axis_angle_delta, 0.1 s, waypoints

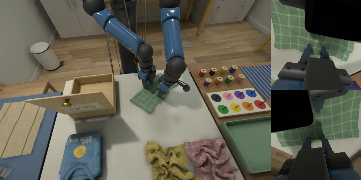R 379 85 22, 9 9 -99, 67 -75 -1, 37. L 450 150 22, -10 -10 -99, -67 74 0, 36. Base. Camera 826 -25 609, -58 4 -81, 12 99 -4

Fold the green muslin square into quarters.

right position: 0.0 0.0 -0.6
left position: 0.0 0.0 -0.6; rotation: -0.04 -0.30 -0.95 0.5
